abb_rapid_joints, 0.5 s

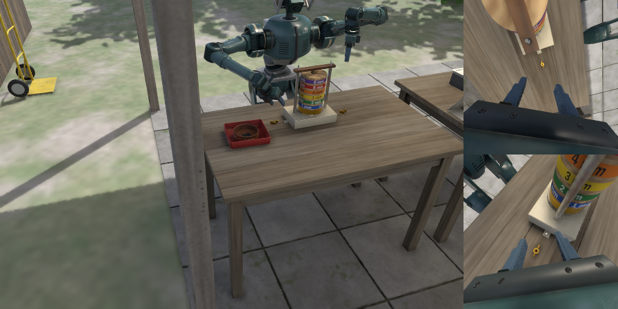R joints 101 59 -112 97 -46 71 -109, 419 -207 121, -24 58 -78, 75 62 23, 56. L joints 121 36 -93 96 -63 102 -59, 428 148 324, 0 -1 -100, -86 51 0, 56. Torso joints 308. Base. Camera 1970 -870 1014, -78 21 -59, 27 96 -2
T_ROB_R: MoveAbsJ [101.2,59.2,-112.3,97.3,-45.6,71.1,-108.8], vmax, fine, tool0;
T_ROB_R: g_MoveTo 56.4;
T_ROB_L: MoveAbsJ [121.5,36.4,-93.3,95.6,-62.7,102.1,-59.2], vmax, fine, tool0;
T_ROB_L: g_MoveTo 56.1;
Set_torso [307.6];
Set_base [0.0,0.0,0.0];

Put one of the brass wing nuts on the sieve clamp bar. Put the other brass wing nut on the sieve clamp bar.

T_ROB_R: MoveAbsJ [103.9,56.4,-113.3,100.1,-58.6,74.4,-116.1], vmax, fine, tool0;
T_ROB_L: MoveAbsJ [111.2,45.1,-96.5,106.4,-73.0,94.1,-81.4], vmax, fine, tool0;
Set_base [-0.1,-0.1,0.0];
